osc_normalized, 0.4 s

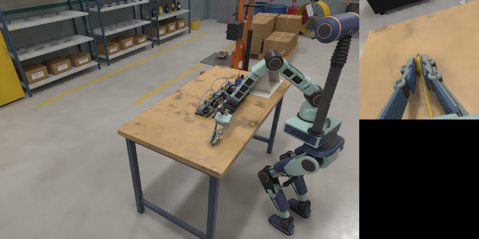R 297 570 24, -28 81 -51, 95 32 0, 13. Base. Camera -559 1472 944, 67 -51 -53, -62 -79 -2

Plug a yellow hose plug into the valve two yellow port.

[-0.238, 0.028, 0.405, -0.181, -0.077, 0.240, 1.00, 0.000, 0.000, 0.000]
